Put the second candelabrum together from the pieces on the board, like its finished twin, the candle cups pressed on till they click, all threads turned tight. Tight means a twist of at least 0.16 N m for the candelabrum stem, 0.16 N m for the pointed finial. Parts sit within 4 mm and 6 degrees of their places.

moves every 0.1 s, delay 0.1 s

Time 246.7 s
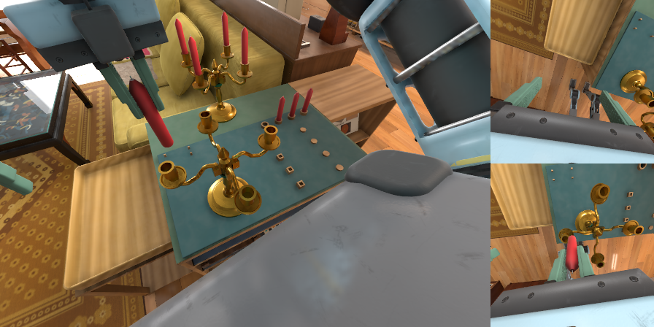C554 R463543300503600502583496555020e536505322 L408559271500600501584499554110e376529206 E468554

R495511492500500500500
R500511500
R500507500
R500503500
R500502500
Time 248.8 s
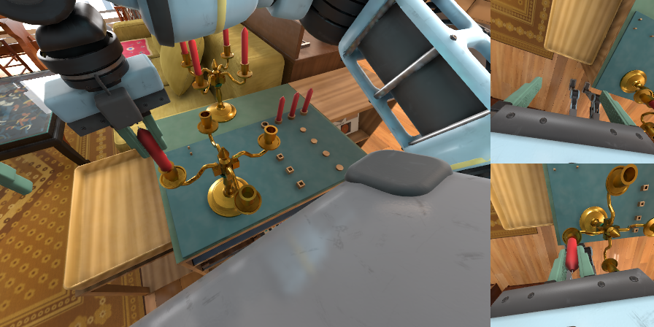C554 R461559297504600502583496555020e531512323 L408558271500600501584499554110e376529206 E468554

hold
R500500500500500500514
hold
hold
hold
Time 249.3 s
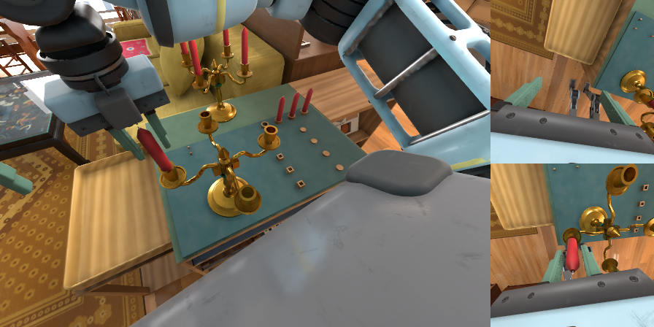C554 R461559297504600502583496555034e531512323 L408558271500600501584499554110e376529206 E468554

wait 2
R500490500
R500479500e501487495
R500471500
R501468501
R505467507
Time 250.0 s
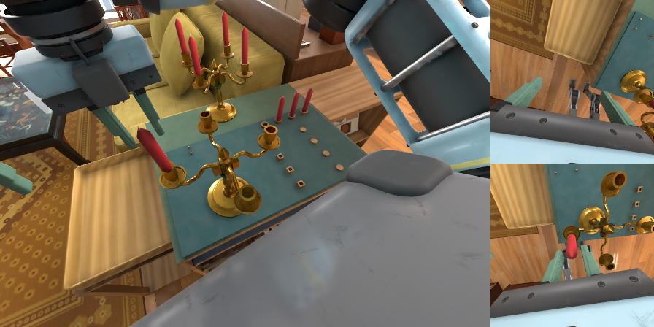C554 R461550297504600502583496555034e531508322 L408558271500600501584499554110e376529206 E468554

R511473515
R520491527
R527511536e532509515
R530521541499500500500
R530522541
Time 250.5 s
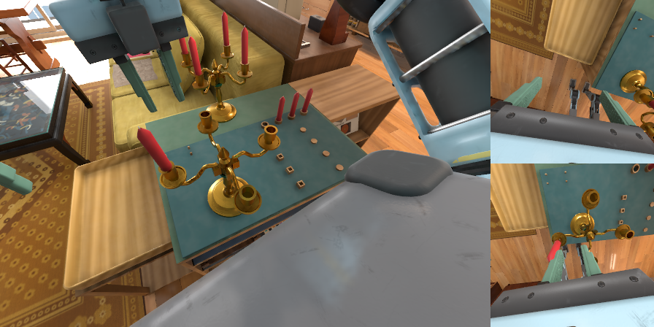C554 R470545310504600502583496555034e540506324 L408558271500600501584499554110e376529206 E468554

R530522541500500501500
R530522541
R530521541e533515507
R530521541500500500500e531514505
R530521541e530513503
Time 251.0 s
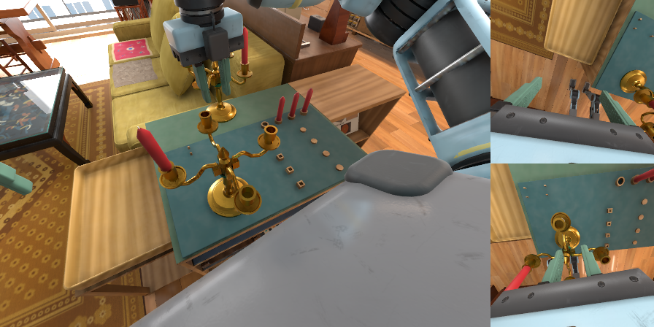C554 R486556333502600501583497555034e559516331 L408558271500600501584499554110e376529206 E468554

R530521541
R530521541500500501500
R530521540
R531521541
R530521541500500500503
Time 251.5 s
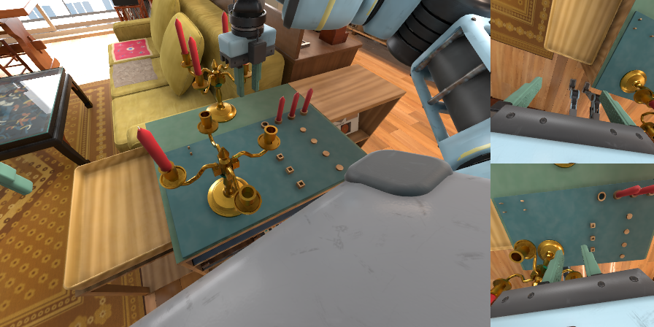C554 R502568355501600501583498555034e574524332 L408558271500600501584499554110e376529206 E468554

R529521540e514508498
R530521541500500501500
R531521541
R530521540
R529521540
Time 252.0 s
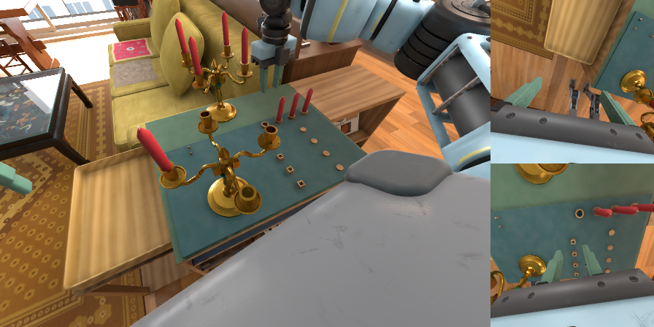C554 R518579377500600500583500555037e581530332 L408558271500600501584499554110e376529206 E468554

R530521541
R528522538501500501500
R524523534e489509503
R515520521e490505503
R505516508
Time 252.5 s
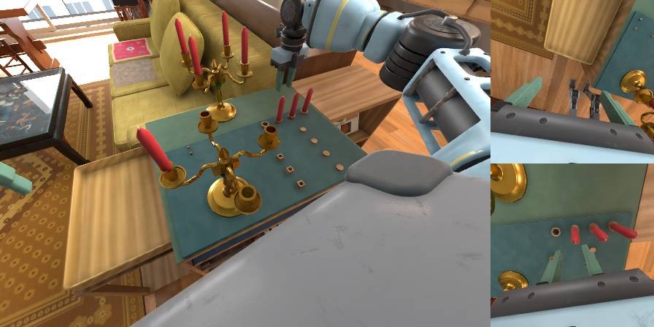C554 R533591397499600500583500555037e577536333 L408558271500600501584499554110e376529206 E468554

R500511502
R499508500500500500500
R499503500
hold
R500500500
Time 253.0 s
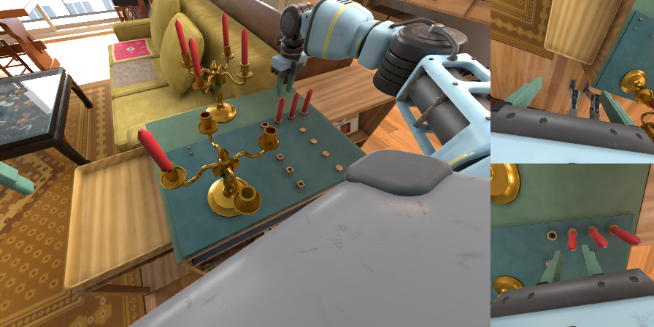C554 R533596399499600500583501556037e576539333 L408559272500600501584499554110e376529206 E468554

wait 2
R500510500
R500520500
R500527499
R500528500
R500526500
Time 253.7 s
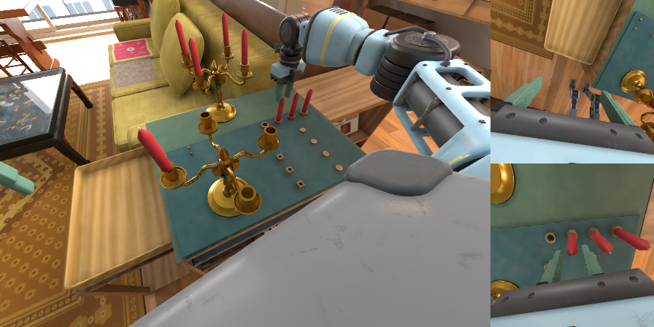C554 R533602399499600500583501556037e576542333 L408559272500600501584499554110e376529206 E468554

R500521500
R500512500
hold
hold
R500500500500500500473
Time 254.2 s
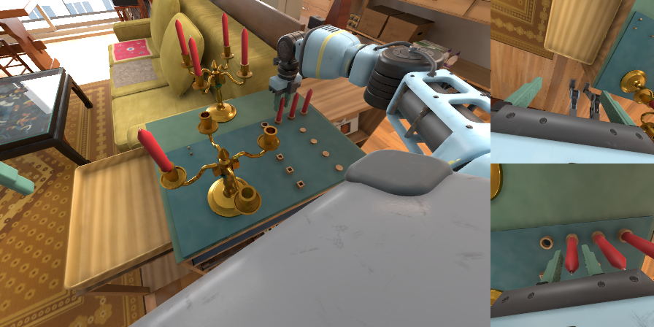C554 R533612398499600500583501556037e575547333 L408559272500600501584499554110e376529206 E468554

R500500500
hold
hold
hold
hold
R500490500
